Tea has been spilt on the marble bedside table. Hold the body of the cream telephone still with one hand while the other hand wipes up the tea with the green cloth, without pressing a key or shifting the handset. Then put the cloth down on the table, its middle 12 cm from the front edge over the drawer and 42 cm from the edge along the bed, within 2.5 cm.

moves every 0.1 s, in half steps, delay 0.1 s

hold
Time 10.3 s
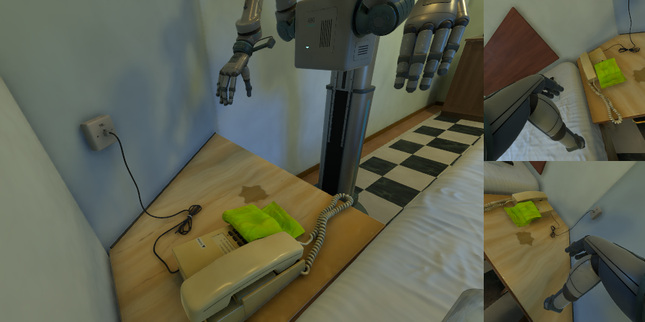C529 R497543434500600500441500419093t515490622i521603619m504605623r487605619l472601598e534432507 L575522354500600500559500581093t515510622i521397619m504395623r487394619l472398598e578431444

Re517498489
Re532498480
Re532500480
hold
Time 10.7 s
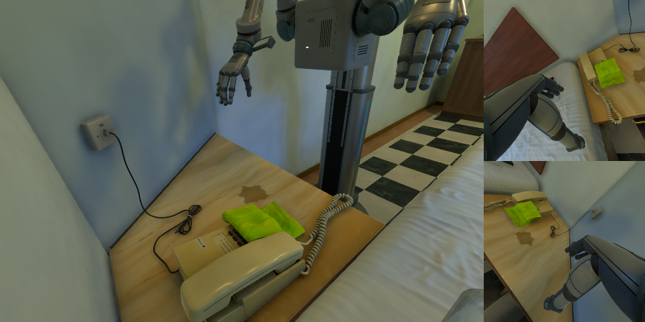C529 R497543434500600500441500419093t515490622i521603619m504605623r487605619l472601598e538431505 L575522354500600499559500581093t515510622i521397619m504395623r487394619l472398598e578431444

hold
hold
Re510500494
hold
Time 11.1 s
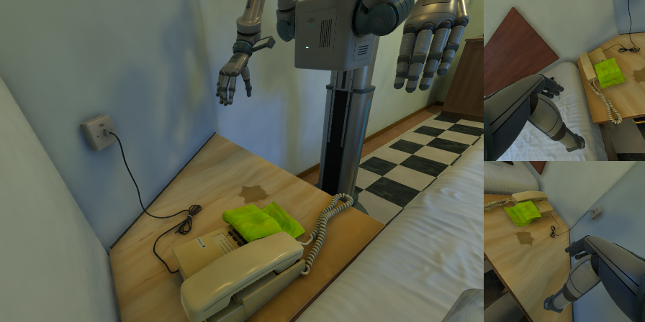C529 R496543434500600500441500419093t515490622i521603619m504605623r487605619l472601598e540431504 L575522354500600499559500581093t515510622i521397619m504395623r487394619l472398598e578432444

hold
hold
R499502503
hold
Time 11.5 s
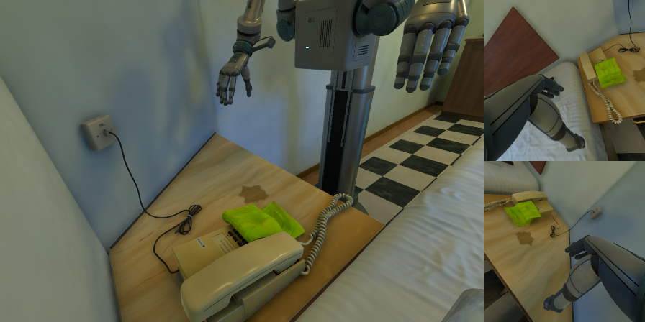C529 R496543434500600500441500419093t515490622i521603619m504605623r487605619l472601598e540431503 L575522354500600499559500581093t515510622i521397619m504395623r487394619l472398598e578432444

R501500497501498502500t500508500i500493502m500492500r500492500l500494503e513500487
R505498482499494503500t500512500i500489503m500488500r500488500l500492504e513504483
R511498465499486506500t500511500m500488500r500489500e502508485
R514498447495478508500t500511500i500492502m500488500r500490499l501494503e492512484
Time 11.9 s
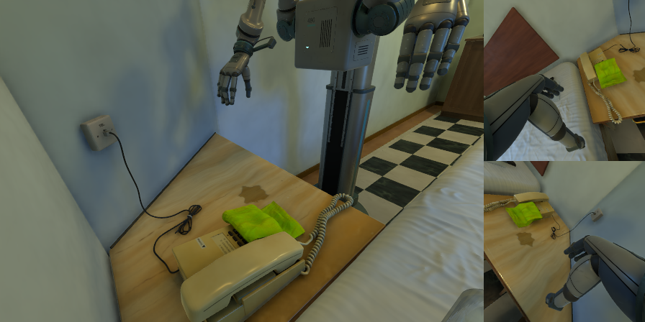C529 R497543432499600500444499417083t515499622i521596621m504596623r488596620l472596601e541432502 L575522354500600499559500581093t515510622i521397619m504395623r487394619l472398598e578431444

R516496436495474510500t500510500i500491501m500495500r500491500l501494502e486514481
R523494420494468513500t500507500i500489501m500499500l501493503e479518478
R523496420494466513500t500497500i500496501m500499500r500499500l500498501e479522478
R520496423494468513500t500499500i500499500m500496500r500498500e477524479
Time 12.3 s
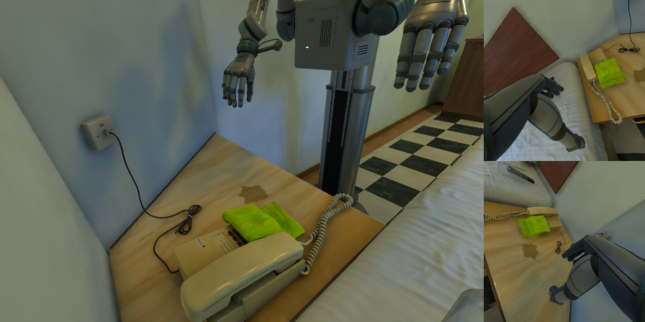C529 R501542417491599495462492408063t515509622i521584623m504590623r488587620l473588604e539435498 L575522354500600499559500581093t515510622i521397619m504395623r487394619l472398598e578431444

R519496424493468511500t500501500r500499500l500499500e473526479
R520496426493468511500l500498501e470528479
R521496425494468513500t501512499i500494500m500496499e470530479
R521496425492470514500t500501500i499500500m500499500l500502500
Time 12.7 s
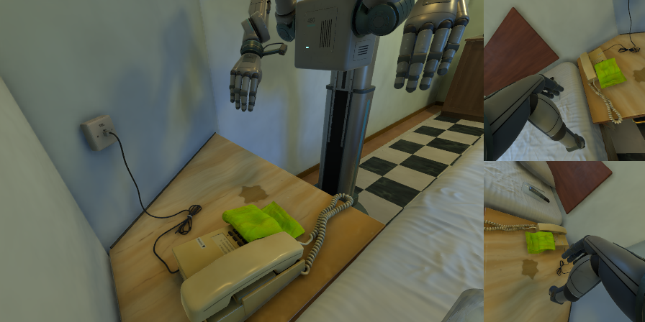C529 R505541401484598488486486402062t515509622i521585623m504586623r488586620l472587605e534440493 L575522354500600499559500581093t515510622i521397619m504395623r487394619l472398598e578432444

R519496424491470513500i500501500l500499500
R520496426493468511500t500496500l500499500
R520494426493468511500t500498500
R520494426493468511500
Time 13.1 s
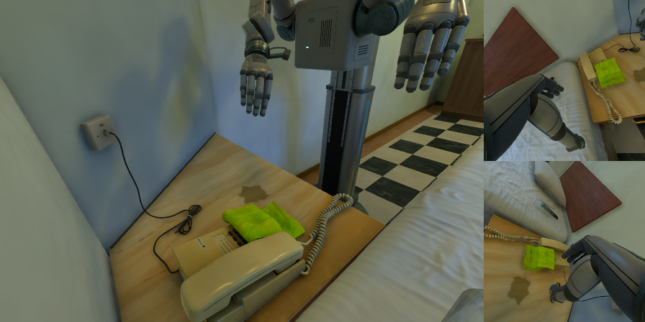C529 R509540384478595479511481402060t515510622i521585623m504585623r488586620l472586605e527449488 L575522354500600499559500581093t515510622i521397619m504395623r487394619l472398598e578431444

R521496425494468513500
R520496426494470513500
R520496426493470511500
R519494429493470511500
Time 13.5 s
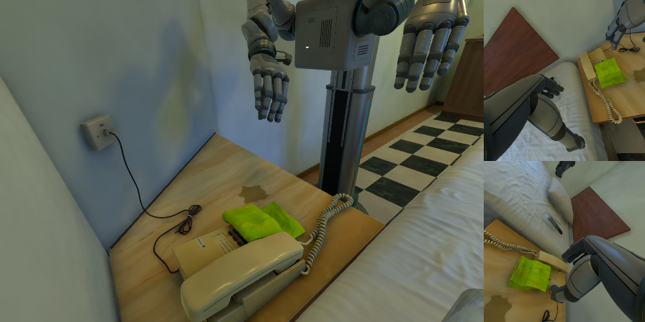C529 R513538368475592470535480409060t515510622i521585623m504585623r488586620l472586605e522461482 L575522354500600499559500581093t515510622i521397619m504395623r487394619l472398598e578431444

R516496438494472509500
R512496452495480508500
R505498471496488505500
R505498485497494502500
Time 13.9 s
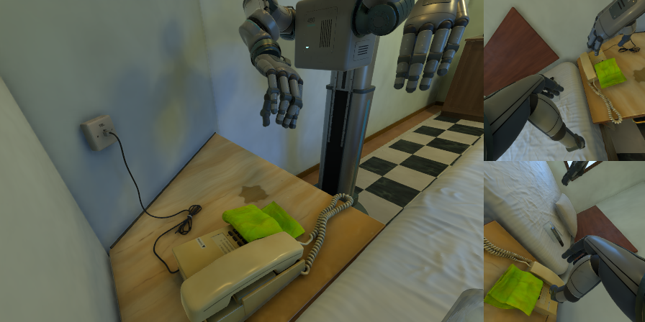C529 R516538355475589463552480417060t515510622i521585623m504585623r488586620l472586605e521478475 L575522354500600499559500581093t515510622i521397619m504395623r487394619l472398598e578431444

hold
hold
hold
R500502500 L500504500
